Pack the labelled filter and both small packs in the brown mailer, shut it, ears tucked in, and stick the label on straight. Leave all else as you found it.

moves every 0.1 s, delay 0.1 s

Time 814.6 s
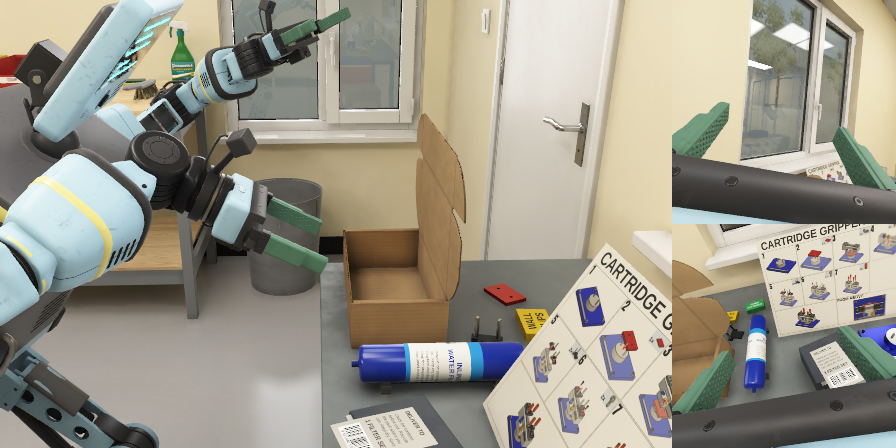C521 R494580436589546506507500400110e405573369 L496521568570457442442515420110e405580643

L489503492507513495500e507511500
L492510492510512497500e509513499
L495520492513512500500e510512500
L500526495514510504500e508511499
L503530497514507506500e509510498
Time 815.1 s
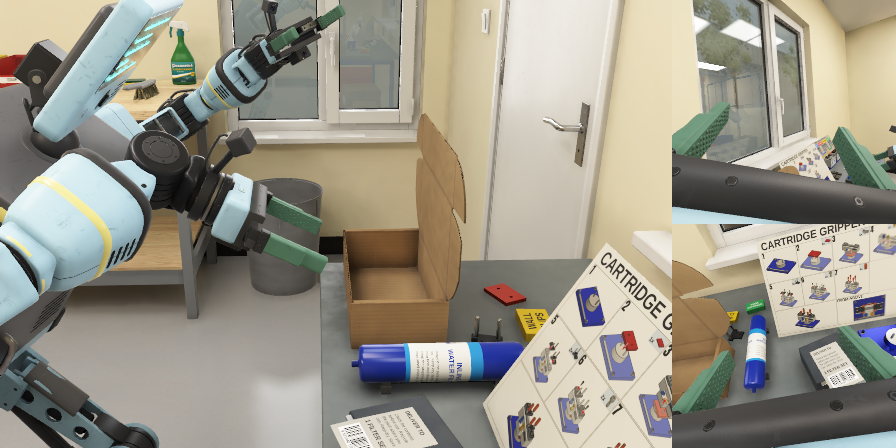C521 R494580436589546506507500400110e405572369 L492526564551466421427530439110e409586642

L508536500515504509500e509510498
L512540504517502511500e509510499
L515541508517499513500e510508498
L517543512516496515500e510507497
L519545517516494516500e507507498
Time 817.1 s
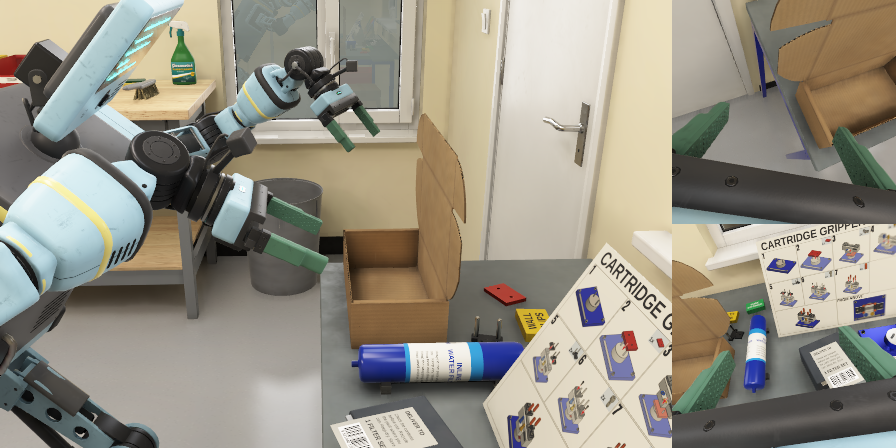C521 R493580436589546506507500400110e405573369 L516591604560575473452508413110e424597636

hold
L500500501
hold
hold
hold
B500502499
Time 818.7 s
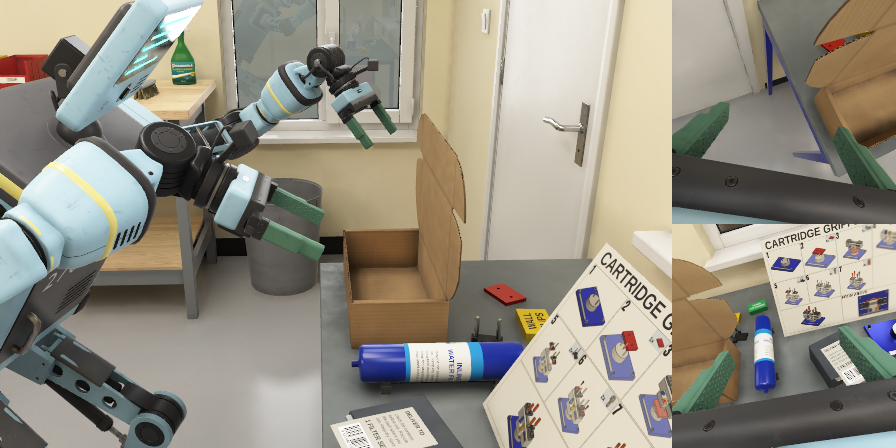C521 R493580447589546500500500400110e400573387 L528592615557577471447507416110e439597652

B501536482
B501537482
L501501500 B501537482
B501537482
B501537482
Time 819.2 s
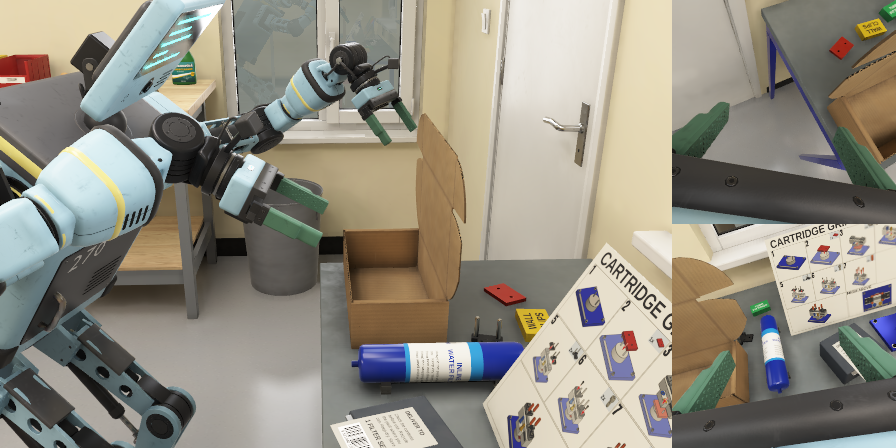C521 R494580458589546493493500400110e397573404 L540592622555577467441507420110e454597665

B501536482
B501534483
B500532484
B500529486
B501526487
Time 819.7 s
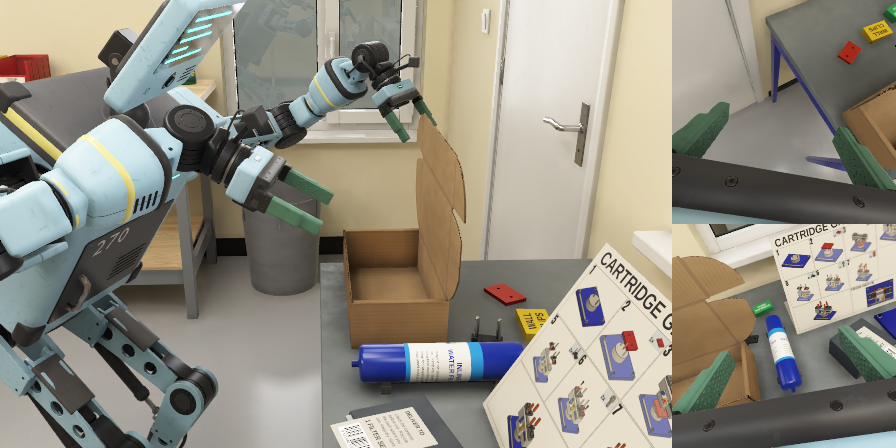C521 R495580466588546488487500401110e395573417 L551592628553577463436507423110e466597675

B501523489
B500520490
B500516492
B500512494
B500508497
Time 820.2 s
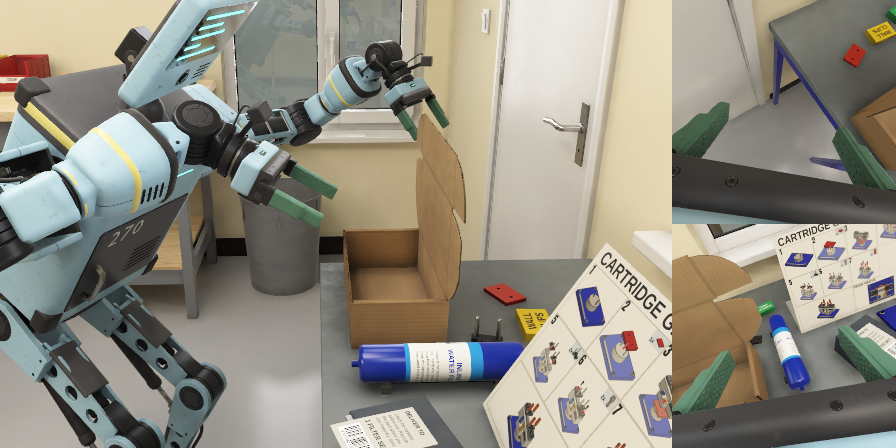C521 R496580472588546485483500401110e394573427 L558592631551577461434507426110e476597682

hold
B500502498
B499504494
B498507490
B498511486
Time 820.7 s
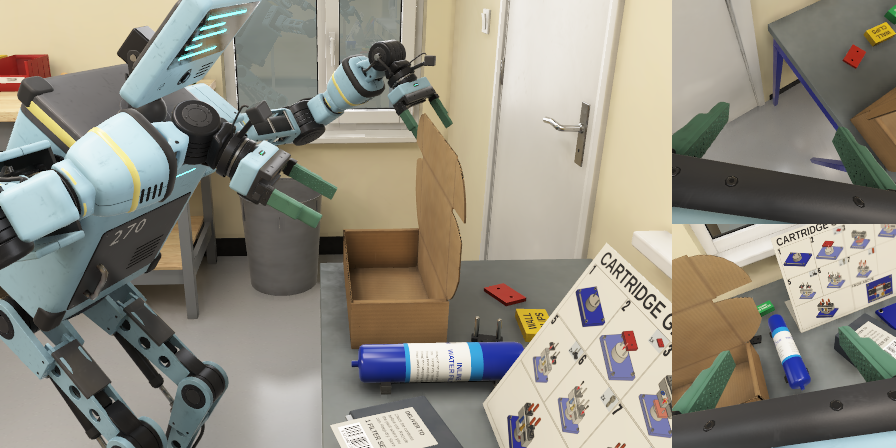C521 R495580472587546484481500402110e393573429 L559592630551577461432507427110e478597683

B498515481
B497518477
B496521473
B496524470
B496527466
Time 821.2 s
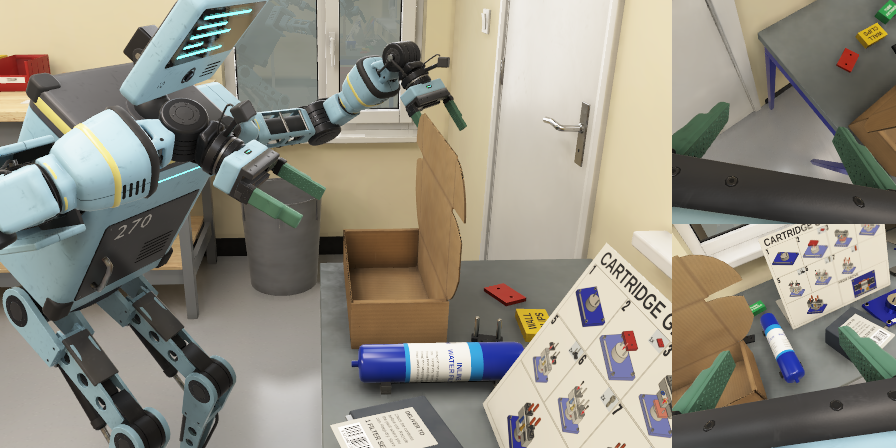C521 R489580471586546476473500404110e384573437 L566592624547577457426507433110e489597683

B495529463
B495531459
B495533457
B495535455
B494536454
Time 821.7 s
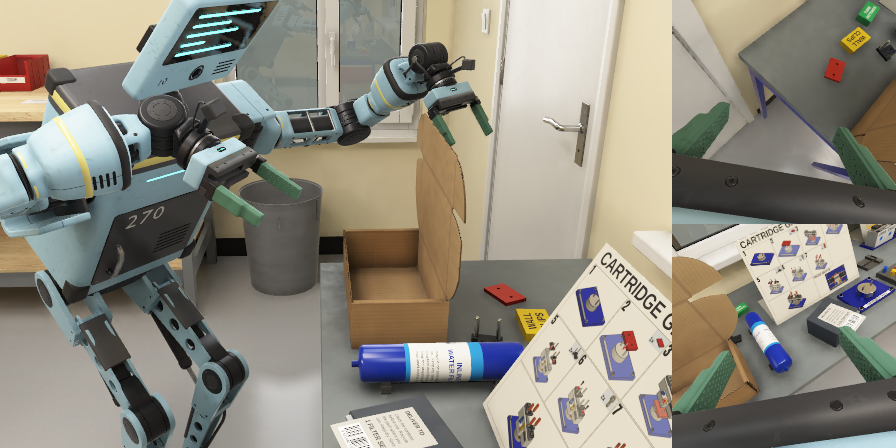C521 R476580472580546462457500410110e366573457 L579592609539577449416507446110e514597680

B494538452
B494538451
B494539450
B494538451
B495539450
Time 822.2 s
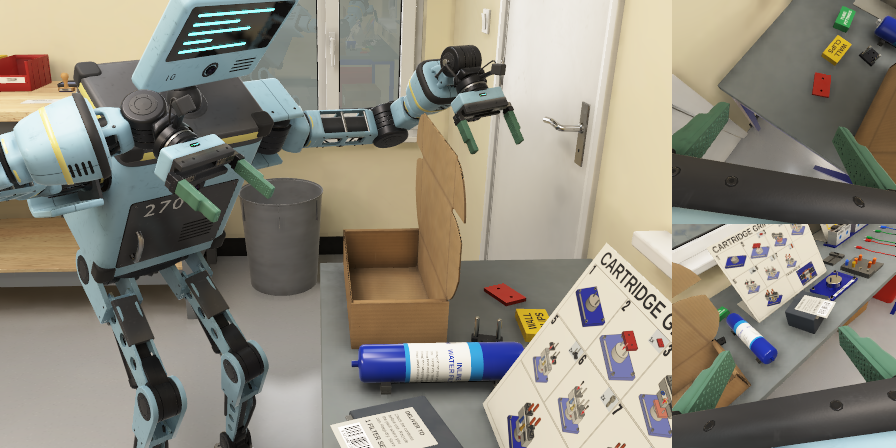C521 R463580475572546448441500419110e352573481 L589592590529577443407507463110e539597672

B495538451
B494537452
B494536454
B495534456
B495533458
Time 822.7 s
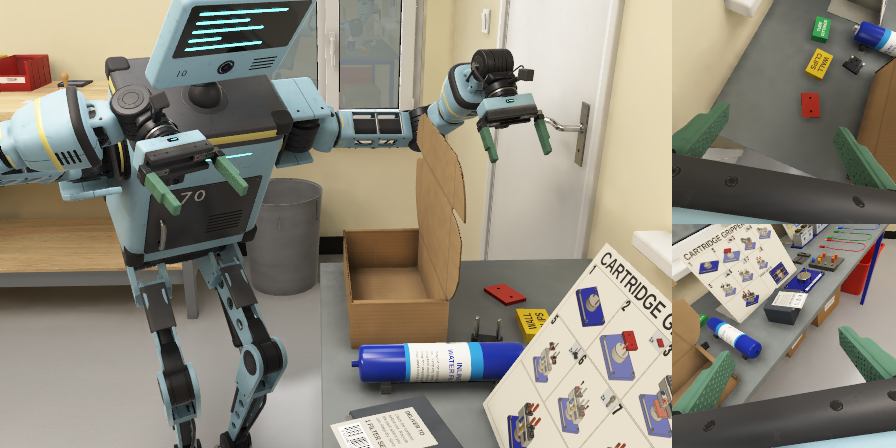C521 R452580480562546437429500430110e344573502 L595592573519577439403507478110e557597663

B495531460
B495529463
B496526466
B496524469
B496520474
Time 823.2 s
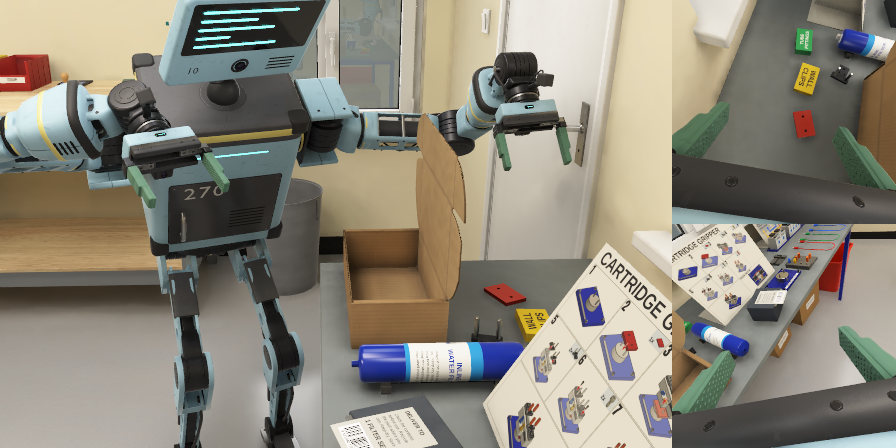C521 R442580486552546428419500442110e339573526 L599592555509577437400507494110e577597649

B497517478
B498514482
B498511486
B498507490
B499504495
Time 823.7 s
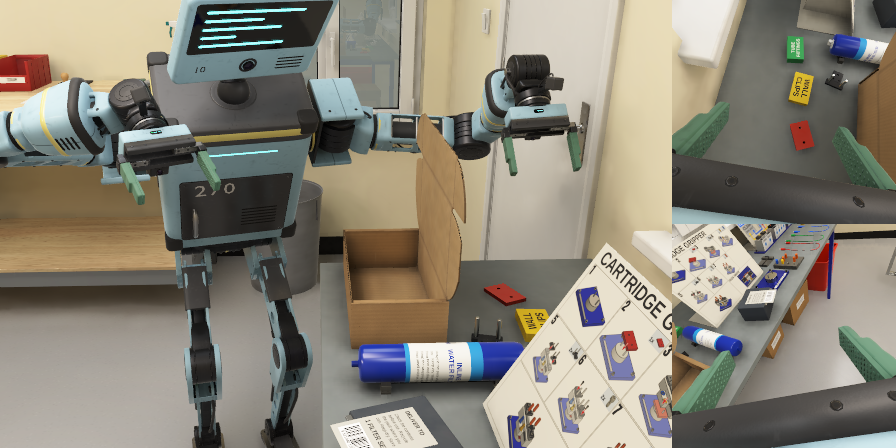C521 R439580489547546424415500447110e338573536 L599592548505577436400507500110e583597643

hold
hold
hold
hold
L498507494501500500475
